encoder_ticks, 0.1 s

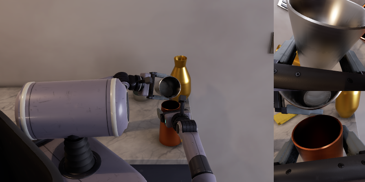R joints 65 -7 -58 61 -122 29 -9, 597 197 147, 49 83 -26, 86 -51 1, 82. L joints 84 57 -78 92 -113 28 -44, 652 265 208, 86 -39 -34, -45 -25 -85, 82. Torso joints 389. Camera -190 -508 857, 57 65 -50, 74 -67 -4
2782,1970,1387,2739,663,2382,1942,82,3002,2701,1161,3098,767,2370,1542,82,389

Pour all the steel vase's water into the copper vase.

2782,1970,1387,2740,662,2382,1944,73,3006,2702,1163,3115,701,2381,1551,72,389
